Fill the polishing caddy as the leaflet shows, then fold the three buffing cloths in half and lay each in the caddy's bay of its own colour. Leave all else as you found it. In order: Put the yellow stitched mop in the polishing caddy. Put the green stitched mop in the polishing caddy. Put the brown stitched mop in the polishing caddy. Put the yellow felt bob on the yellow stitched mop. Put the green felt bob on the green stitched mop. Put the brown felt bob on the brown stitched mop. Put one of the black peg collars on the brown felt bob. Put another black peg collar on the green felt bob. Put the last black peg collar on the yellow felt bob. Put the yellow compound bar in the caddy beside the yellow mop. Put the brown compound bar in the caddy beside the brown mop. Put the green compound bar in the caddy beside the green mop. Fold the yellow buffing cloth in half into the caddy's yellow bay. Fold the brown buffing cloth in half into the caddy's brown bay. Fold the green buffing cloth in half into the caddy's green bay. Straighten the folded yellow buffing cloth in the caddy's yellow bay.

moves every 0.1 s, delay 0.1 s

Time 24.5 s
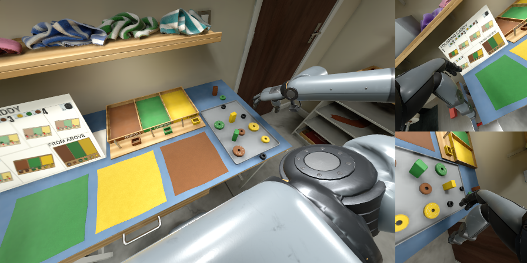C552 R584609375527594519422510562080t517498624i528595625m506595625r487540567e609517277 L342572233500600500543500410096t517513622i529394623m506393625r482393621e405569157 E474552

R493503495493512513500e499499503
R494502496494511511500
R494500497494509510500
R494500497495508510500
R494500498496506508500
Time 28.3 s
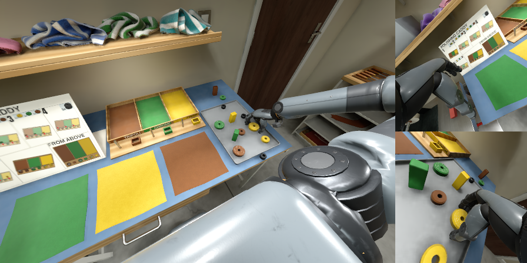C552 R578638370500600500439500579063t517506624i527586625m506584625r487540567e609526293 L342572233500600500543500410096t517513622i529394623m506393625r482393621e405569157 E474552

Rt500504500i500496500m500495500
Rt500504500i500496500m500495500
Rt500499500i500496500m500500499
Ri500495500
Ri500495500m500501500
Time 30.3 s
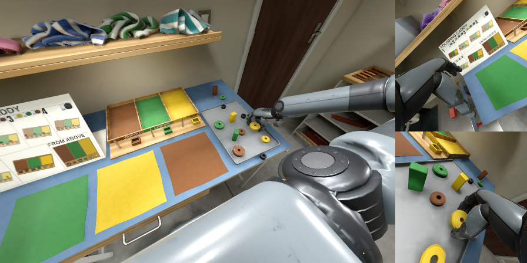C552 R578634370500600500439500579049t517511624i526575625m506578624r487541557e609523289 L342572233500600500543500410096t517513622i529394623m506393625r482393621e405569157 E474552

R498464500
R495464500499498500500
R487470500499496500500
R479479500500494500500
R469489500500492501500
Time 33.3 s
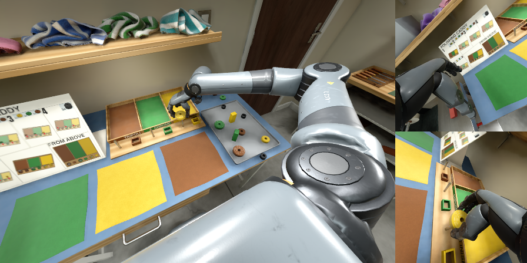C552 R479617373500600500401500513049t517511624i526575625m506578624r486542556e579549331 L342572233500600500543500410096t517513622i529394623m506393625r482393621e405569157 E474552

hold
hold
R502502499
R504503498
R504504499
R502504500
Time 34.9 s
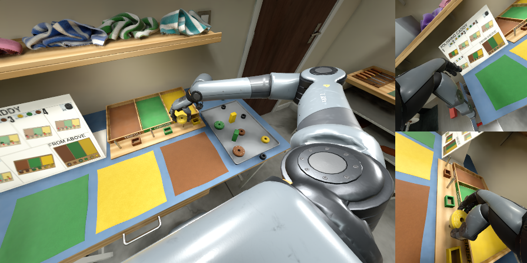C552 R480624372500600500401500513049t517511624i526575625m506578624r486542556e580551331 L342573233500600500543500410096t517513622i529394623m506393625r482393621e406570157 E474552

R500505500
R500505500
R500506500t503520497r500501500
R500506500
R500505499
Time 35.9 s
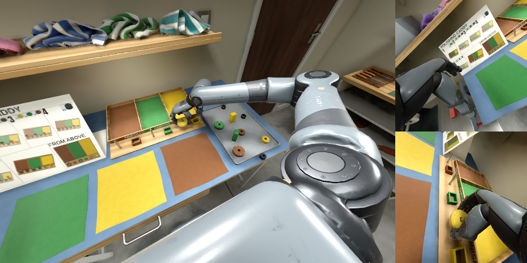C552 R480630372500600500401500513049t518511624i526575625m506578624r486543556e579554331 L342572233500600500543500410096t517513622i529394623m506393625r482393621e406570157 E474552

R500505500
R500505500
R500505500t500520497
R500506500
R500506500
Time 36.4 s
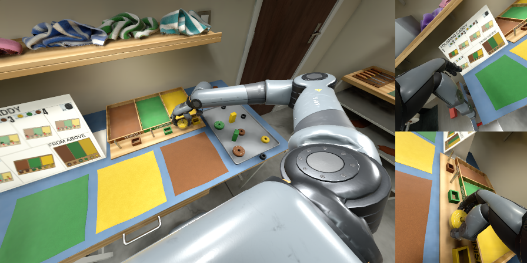C552 R480633372500600500401500513049t518511623i526575625m506578624r486543556e578556331 L342572233500600500543500410096t517513622i529394623m506393625r482393621e406570157 E474552

R500505500
R500505500
R500505500
R500505500
R500505500
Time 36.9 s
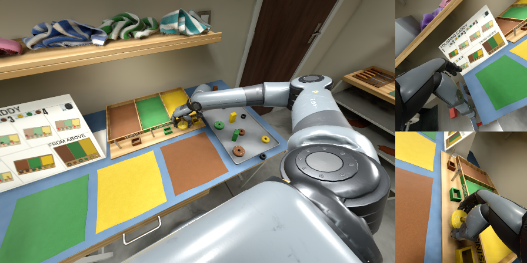C552 R480636372500600500401500513049t517511623i526575625m506578624r486543556e577557331 L342572233500600500543500410096t517513622i529394623m506393625r482393621e406570157 E474552

R500505500
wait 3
Rt501513499i500493499m500494499
Rt500503500i500498500m500499500
Rt500499500i500501500m500501500
Rt500499500i500502500m500502500
Rt500499500i500503500m500503500
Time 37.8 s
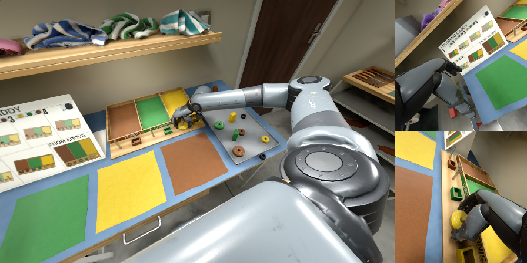C552 R480637372500600500401500513053t517508623i526576625m506579624r486543556e577558331 L342572233500600500543500410096t517513622i529394623m506393625r482393621e405570157 E474552

Rt500498500i500504500m500503500
Rt500497500i501509500m500506500r500499502
Rt500498500i501511500m500507500r500499505
Ri501511500m500507500r500499505
Rt501500500i501508499r500499505
Ri500503500r500499505
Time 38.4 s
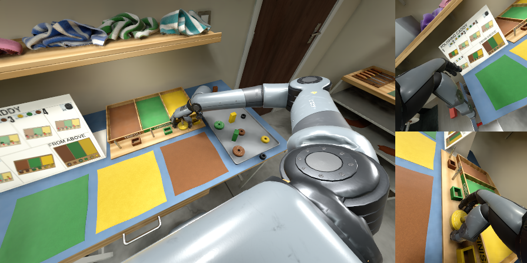C552 R480638372500600500401500513065t517506623i527588624m506585624r487542562e577558331 L342572233500600500543500410096t517513622i529394623m506393625r482393621e406570157 E474552

Rt500503500r500499505
Rt500508500i500496500m500498500r500499503
Rt501513500i499493500m500495500r500500498
Rt501519499i499491500m500492499
R500500499t501514499r500500497
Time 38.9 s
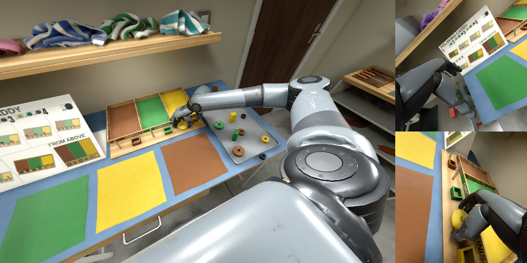C552 R480637372500600500401500513054t517512623i527582624m506582624r487541564e577558332 L342572233500600500543500410096t517513622i529394623m506393625r482393621e405570157 E474552

R499494499t500497500i500502500m500503501r500499503
R498486500t500494500i500505500m500504501
R498474500t500493500m500504501r500500503e505486499
R500467499t500495500i500503500e505483499
R502463499i500503500m500503500e506482498
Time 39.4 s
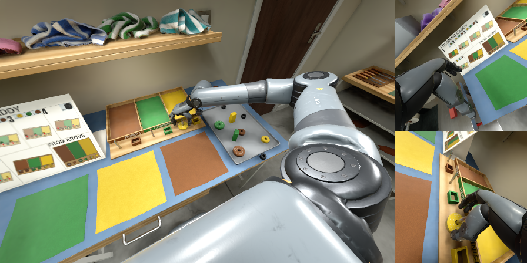C552 R480629372500600500401500513061t517507623i527585625m506586625r487540567e578554331 L342572233500600500543500410096t517513622i529394623m506393625r482393621e405569157 E474552

R506464500500501500500i500503500m500503500
R516474501500504500500t500498500i500503500m500503500
R526485502500508500500t500498500i500503500m500503500
R536494502500511500500t500498500i500503500
R541499502500512500500t500497500i500503500m500503500
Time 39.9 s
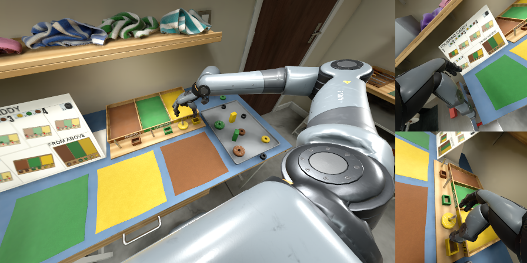C552 R490615373500600501403500524070t517504623i527590625m506590625r487540567e589544325 L342572233500600500543500410096t517513622i529394623m506393625r482393621e405569157 E474552

R542502503499512500500t500498500
R542502503499512500500t500498500i500502500m500502500
R541501503500512500500
R541501503500512500500t500498500i500502500m500502500
R542502502500513500500
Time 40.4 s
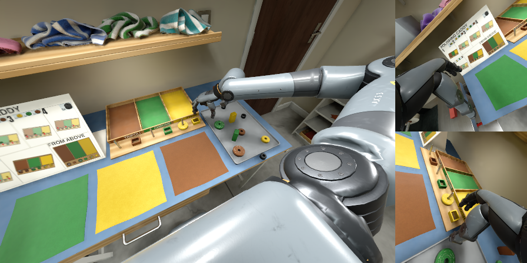C552 R513616374499600500411499546075t516501623i528593625m506593625r487540567e601536312 L342572233500600500543500410096t517513622i529394623m506393625r482393621e405569157 E474552

R541503503500512499500t500498500i500502500m500502500
R536508502499511499500
R527516502499509500500
R515527502
R506535501
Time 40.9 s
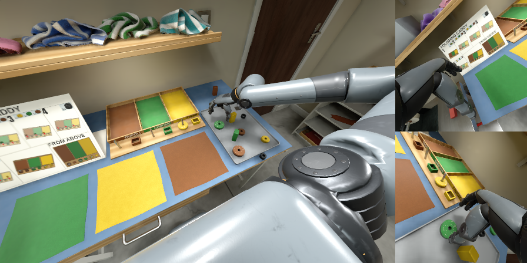C552 R530623375500600500420500561079t516499623i528594625m506594625r487540567e605533305 L342572233500600500543500410096t517513622i529394623m506393625r482393621e405569157 E474552

R501537501
R500533500
R500524500
R500515500501501500500
R500507500
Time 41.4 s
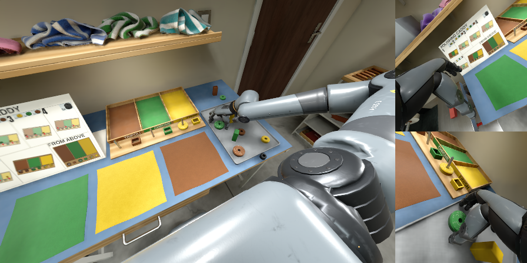C552 R530637375500600500420500560079t516499623i528594625m506595625r487540567e604540309 L342572233500600500543500410096t517513622i529394623m506393625r482393621e405569157 E474552

hold
Rm500501500
hold
R500500500t500504500i500496500m500496500
R500499500t501506500i500495500m500495500
Ri500495500
R500499500t500505500i500495500m500495500
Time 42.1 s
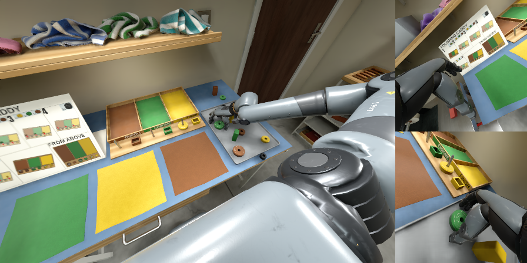C552 R530638375500600500421500561071t517503623i528591625m506591625r487540567e604541309 L342572233500600500543500410096t517513622i529394623m506393625r482393621e405569157 E474552

R500499500t500505500i500495500m500495500
Rt500505500i500495500m500495500
Rt500505500i500495500m500495500
Rt500505500i500495500m500495500
Rt500504500i500495500m500495500
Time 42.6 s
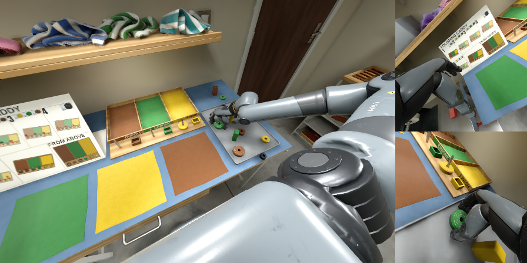C552 R530638375500600500421500561059t517509623i527584625m506585625r487540567e604541309 L342572233500600500543500410096t517513622i529394623m506393625r482393621e405569157 E474552

Rt500504500i500495500m500495500
Rt500499500i500495500m500499500
Rt500501500i500499500
Rt500508500i500498500m500497499r500500499
Rt501517498i500495499m500493498r500500497
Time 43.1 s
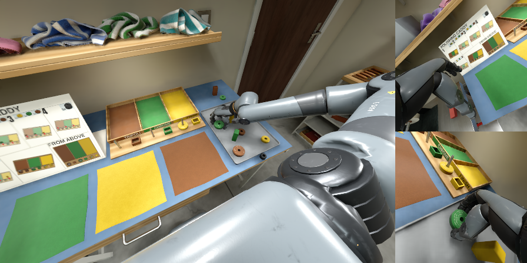C552 R530638375500600500421500561052t517511624i526579625m506581625r487540567e604541309 L342572233500600500543500410096t517513622i529394623m506393625r482393621e405569157 E474552

Rt501520497i499492499m500491498
Ri499491499r500500497
Rt501519497i499490499m500489498r500500497
Rr500500497
Rr500500497
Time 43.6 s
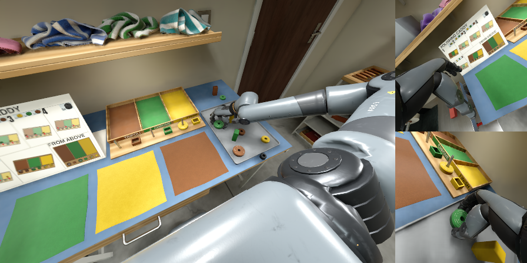C552 R530638375500600500421500561049t516514623i526578625m506580624r487540562e604541309 L342572233500600500543500410096t517513622i529394623m506393625r482393621e405569157 E474552

R500498500
R500492500r500500497
R500484500
R500475500
R500468499r500501499
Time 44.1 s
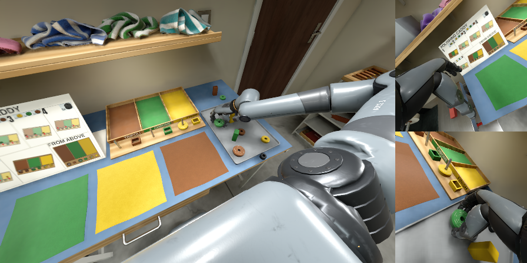C552 R530631375500600500421499561049t516514623i526578625m506580624r487540558e605537307 L342572233500600500543500410096t517513622i529394623m506393625r482393621e405569157 E474552

R499463499
R495464498499499500500
R486472496499497500500t502519498r500501499
R476481495500494500500
R467491493500492500500
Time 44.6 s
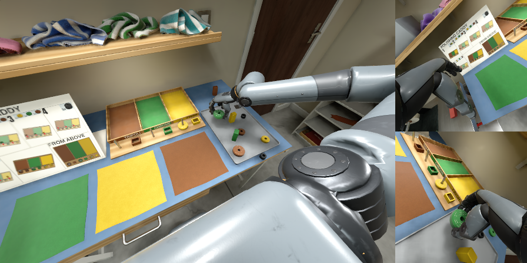C552 R526616374500600500419500559049t516513624i526578625m506580624r487542557e605531304 L342572233500600500543500410096t517513622i529394623m506393625r482393621e405569157 E474552

R462498491500492500500e489508519
R459500490500492500500e486511522
R458499490500491500500
R459501490500491500500
R460499491501492500500
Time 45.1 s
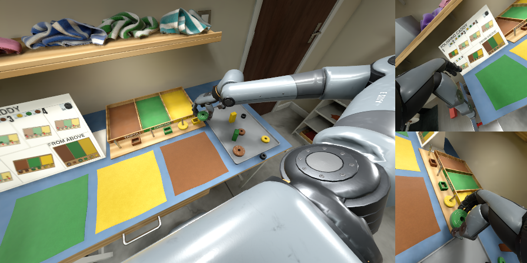C552 R503615369500600500410500543049t517513624i526578625m506580624r487542557e598538316 L342572233500600500543500410096t517513622i529394623m506393625r482393621e405569157 E474552

R460500490500492500500
R459500490500491501500
R459499490500491501500
R459499490500491500500
R459500490500492500500
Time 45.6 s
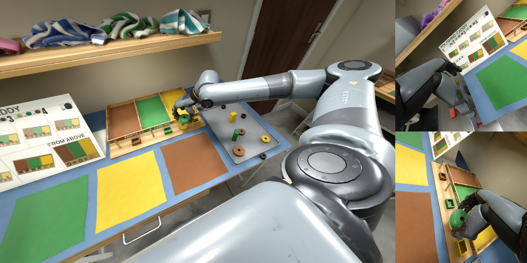C552 R480615363500600500404500528049t517513624i526578625m506580624r487542557e585546327 L342572233500600500543500410096t517513622i529394623m506393625r482393621e405569157 E474552

R459500490500492500500e469508519
R459500490500491500500
R459499490501491501500
R459500490501492501500
R461500491500492500500
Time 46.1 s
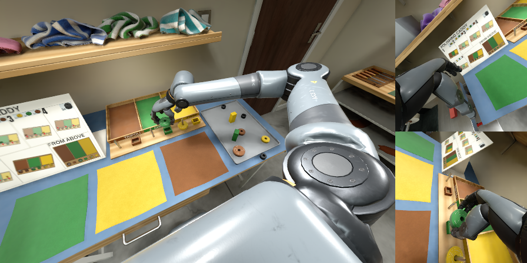C552 R457615358500600500401500512049t517513624i526578625m506580624r487542557e567552336 L342572233500600500543500410096t517513622i529394623m506393625r482393621e405569157 E474552

R465502491500493500500
R470504493500495501500
R480507495
R488507497
R495504499
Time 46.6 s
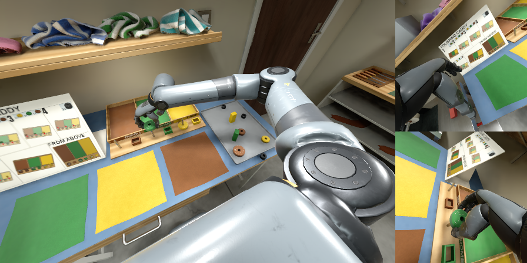C552 R443617355500600500400500504049t517513624i526578625m506580624r487542557e555556339 L342572233500600500543500410096t517513622i529394623m506393625r482393621e405569157 E474552

Rt503519497r500501500
hold
hold
hold
R500502501
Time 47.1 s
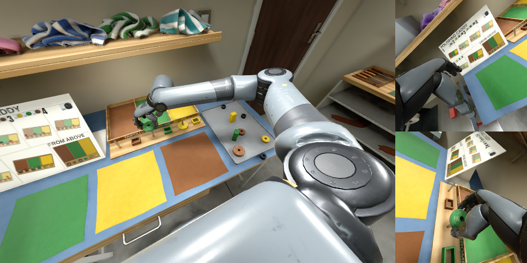C552 R443618355500600500400500505049t518513624i526578625m506580624r486543557e554556339 L342572233500600500543500410096t517513622i529394623m506393625r482393621e405569157 E474552

R500504501
R500505500
R500505500
R501506500
R501506500
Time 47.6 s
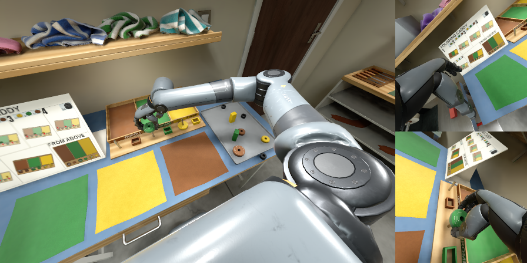C552 R443620355500600500400500505049t518513624i526578625m506580624r486543557e554557338 L342572233500600500543500410096t517513622i529394623m506393625r482393621e405569157 E474552

R500505500
R500505501
R500505501
R500505500t500519497m500491499
R500505500
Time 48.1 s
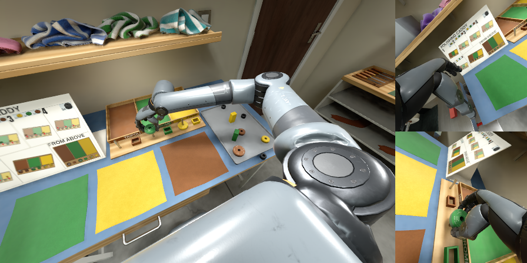C552 R443623355500600500400500505049t518513624i526578625m506580625r486543557e554559338 L342572233500600500543500410096t517513622i529394623m506393625r482393621e405569157 E474552

R500506500e499500500
R500506499e499500500
R500505499e499500500
R501505500e499502500
R500505500
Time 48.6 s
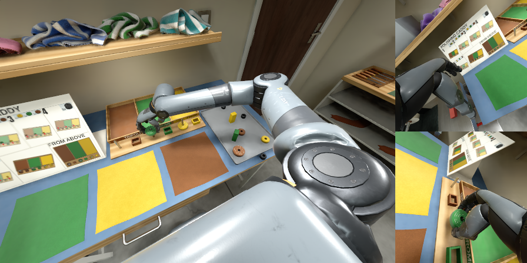C552 R443627355500600500400500505049t516514624i526578625m506580625r486543557e553559338 L342572233500600500543500410096t517513622i529394623m506393625r482393621e405569157 E474552

R500505500
R500505500
R500506500
R500506500
R500505501
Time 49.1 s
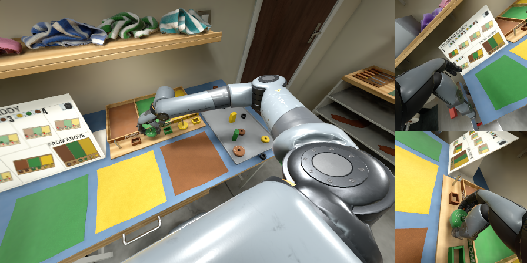C552 R443629355500600500400500505049t516514624i526578625m506580625r486543557e553561338 L342572233500600500543500410096t517513622i529394623m506393625r482393621e405569157 E474552

R500504500
R500505500t503519497m500490498
R500505500
R501506500
R501506500
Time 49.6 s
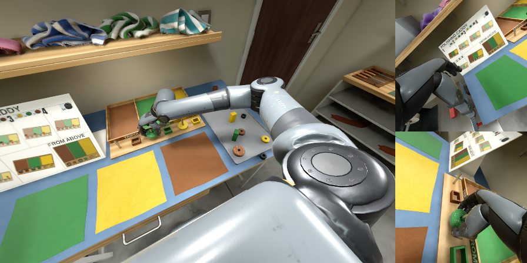C552 R443632355500600500400500505049t517514624i526578625m506580625r486543557e552563338 L342572233500600500543500410096t517513622i529394623m506393625r482393621e405569157 E474552

R500506500
R500505500
R500505500
R500505500
R500505500
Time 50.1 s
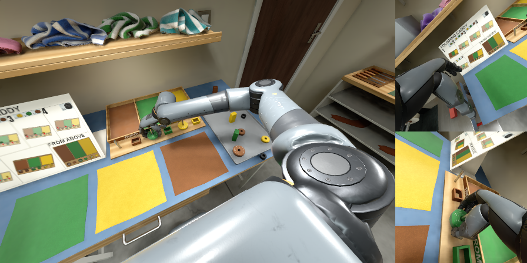C552 R443635355500600500400500505049t517514624i526578625m506580625r486543557e552564338 L342572233500600500543500410096t517513622i529394623m506393625r482393621e405569157 E474552

R500504500
R500503500
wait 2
R501500500t501513499i500494500m500493499
Rt500503500i500499500m500498500
R500500500t500499500i500501500m500501500
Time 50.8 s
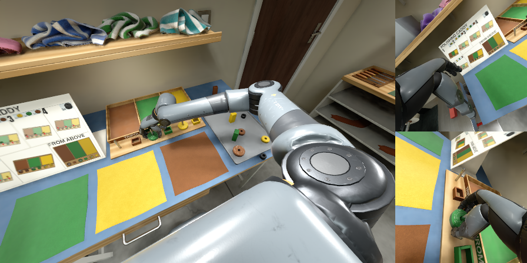C552 R443637355500600500400500505050t517513624i526579625m506580625r486543557e552565337 L342572233500600500543500410096t517513622i529394623m506393625r482393621e405569157 E474552

Rt500499500i500501500m500502500
Rt500499500i500502500m500502500
Rt500498500i500503500m500502500
R500499500t500496500i500505500m500504500r500499502
R500495500t500497500m500503500r500498506
R500489500t500499500i500502500m500501500r500497507
R500480500r500499506
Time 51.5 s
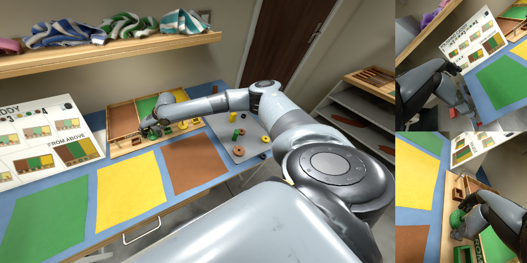C552 R443635355500600500400500505060t517508624i527585625m506585625r487541562e552564337 L342572233500600500543500410096t517513622i529394623m506393625r482393621e405569157 E474552

R500471500t500499500i500502500m500501500r500500504
R501464499t500498500m500502500r500500503e504480503
R503462499
R511469499t500498500i500501500m500502500
R523480500500501500500i500501500
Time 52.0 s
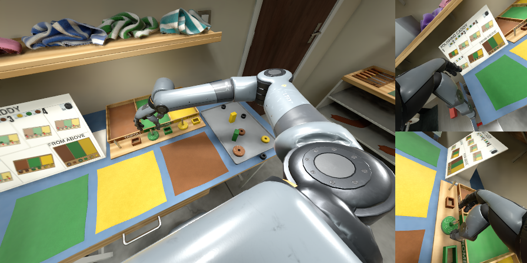C552 R445617355499600500400499505063t517507624i527586625m506587625r487540566e556555338 L342572233500600500543500410096t517513622i529394623m506393625r482393621e406569157 E474552

R533490500500502500500
R540496499500503500500t500499500i500501500
R542500499500503499500
R542501499499503499500i500501500m500501500
R542501499499503500500e536486484
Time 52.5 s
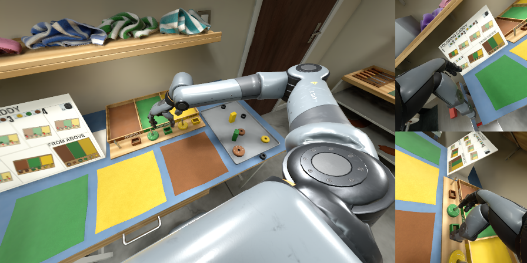C552 R466614354500600500400500510065t517506624i527588625m506588625r487540567e575550333 L342572233500600500543500410096t517513622i529394623m506393625r482393621e405569157 E474552

R542500498500502500500t500499500i500501500
R543500498500502499500
R543501499499503499500m500501500
R542500499499503500500
R542500499500503500500t500499500i500501500
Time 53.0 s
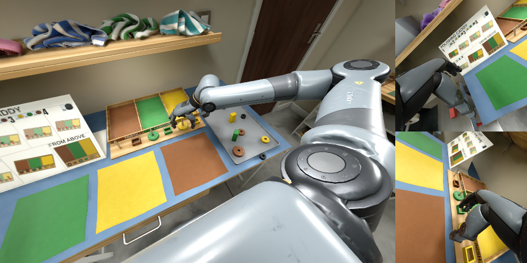C552 R489615354499600500401499515067t517505624i527588625m506589625r487540567e593542321 L342573233500600500543500410096t517513622i529394623m506393625r482393621e406570157 E474552

R542500499500503500500
R542501499500503499500t500499500
R542501498500502499500m500501500
R541500497499502500500
R540500493499504500500
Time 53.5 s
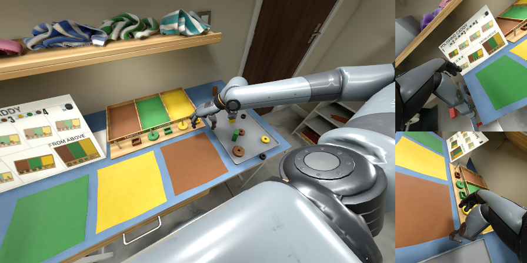C552 R512615352499600500402499520069t517504624i527589625m506590625r487540567e604531305 L342573233500600500543500410096t517513622i529394623m506393625r482393621e406570157 E474552

R539500488500505499500
R536500484500505499500
R533500482499504500500
R530501483499504500500e499476471
R523500487499503500500e489470481
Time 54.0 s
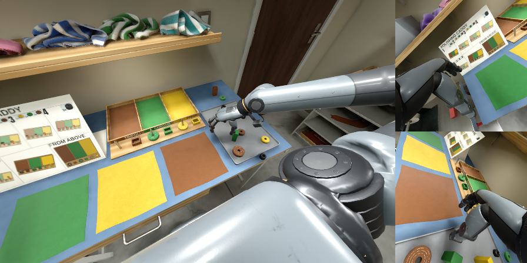C552 R531615344499600501404499529069t517504624i527589625m506590625r487540567e608518287 L342572233500600500543500410096t517513622i529394623m506393625r482393621e405570157 E474552

R517501490499503499500e485472490
R514501491e488477492
R516500490500502500500e491483489
R524500486500504500500e492483483
R531502482499505500500e492484478
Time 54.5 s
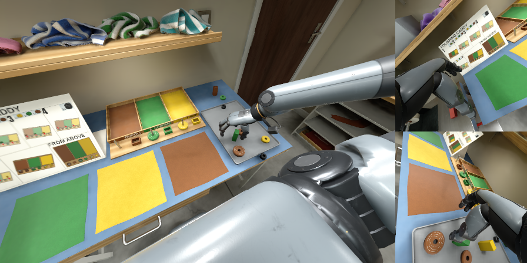C552 R542615338500600501406500534069t517504624i527589625m506590625r487540567e601505280 L342572233500600500543500410096t517513622i529394623m506393625r482393621e405569157 E474552

R527510484499504500500e498494486
R519519488500502500500e504505498
R510528494500501500500e507511513
R504532499
R501527500
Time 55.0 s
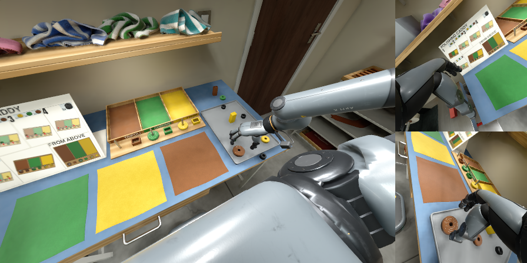C552 R551626333500600500407500538069t517504624i527589625m506590625r487540567e603508281 L342572233500600500543500410096t517513622i529394623m506393625r482393621e405569157 E474552

R500518500
R500508500
R500502500500500500500
hold
hold
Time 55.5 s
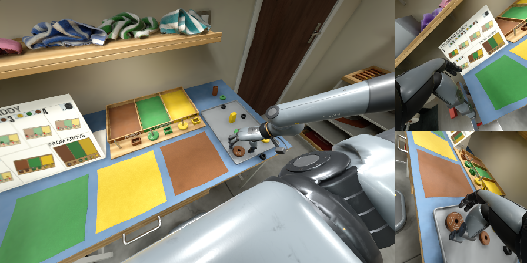C552 R551631333500600500407500538069t517504624i527589625m506590625r487540567e604511285 L342572233500600500543500410096t517513622i529394623m506393625r482393621e405569157 E474552

R500502500
R499504500
R499507500
R499510500
R499511500
R500511500
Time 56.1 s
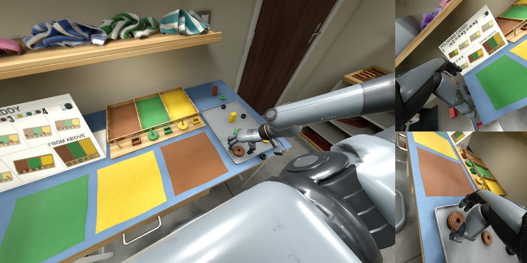C552 R550635333500600500407500538069t517504624i527589625m506590625r487540567e605514288 L342572233500600500543500410096t517513622i529394623m506393625r482393621e405569157 E474552

R500508501
R500505500
R500503500
hold
hold
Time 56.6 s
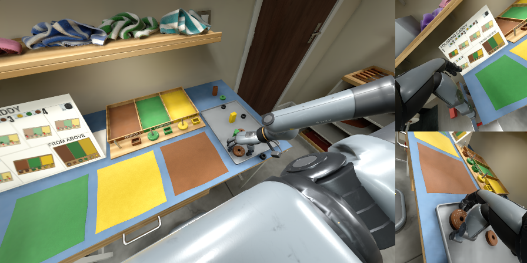C552 R550638333500600500407500538069t517504624i527589625m506590625r487540567e605516290 L342572233500600500543500410096t517513622i529394623m506393625r482393621e405569157 E474552

Rt500501500i500499500m500497500
Rt500504500i500497500m500495500
hold
Ri500497500m500495500
Rt500503500i500496500m500495500
Rt500503500m500495500
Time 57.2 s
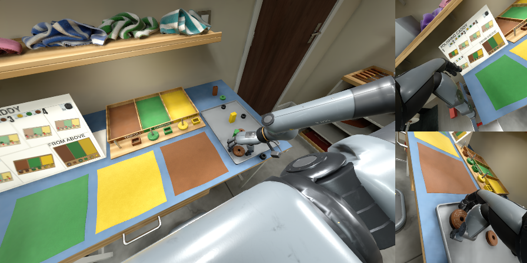C552 R550638333500600500407500538059t517508624i527585625m506583625r487540567e605516290 L342572233500600500543500410096t517513622i529394623m506393625r482393621e405569157 E474552

Rt500503500i500496500m500495500
Rt500503500i500496500m500495500
Rt500499500i500496500m500499500
Ri500495500
Ri500495500
Ri499494500
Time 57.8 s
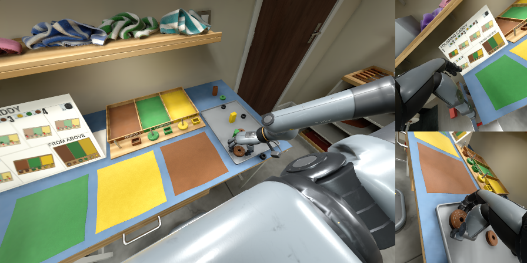C552 R550638333500600500407500538054t517509624i526578625m506580625r487540567e605516290 L342572233500600500543500410096t517513622i529394623m506393625r482393621e405569157 E474552

Rt500503499i500498499m500498499
Rt500511499i500497499m500494498r500500498
Rt501519499i500494499m500491498r500500497
Rt501519498i499491499
Rt501520498i499489499m500490498r500500497
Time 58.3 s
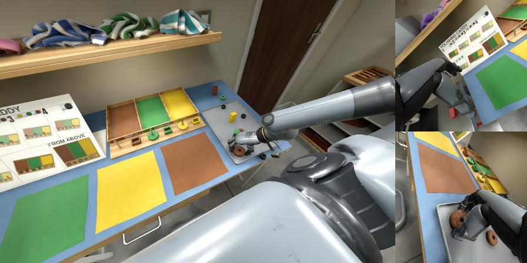C552 R550638333500600500407500538050t517511624i526577625m506579624r487540564e605516290 L342572233500600500543500410096t517513622i529394623m506393625r482393621e405569157 E474552

Rm500489498r500500497
Ri499489498
Rr500500497
hold
R500498500
